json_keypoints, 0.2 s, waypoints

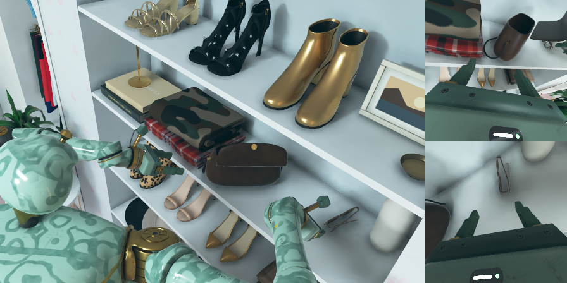R 254 -638 1253, 54 -52 -66, -79 -58 -18, 80. L 438 -236 1269, 39 -81 -43, -87 -48 12, 86. Camera -452 -345 2071, 78 -1 -62, 3 -100 6
{"right": {"points": [190.1, -574.7, 1332.7, 294.1, -608.6, 1262.3, 214.6, -666.5, 1243.9]}, "left": {"points": [391.2, -138.3, 1320.9, 391.8, -261.4, 1275.5, 484.1, -210.7, 1263.1]}}

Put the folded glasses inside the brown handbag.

{"right": {"points": [177.0, -607.7, 1312.9, 284.0, -653.2, 1256.0, 205.2, -704.0, 1231.1]}, "left": {"points": [407.7, -154.3, 1294.9, 399.5, -280.3, 1261.5, 495.5, -243.3, 1257.0]}}
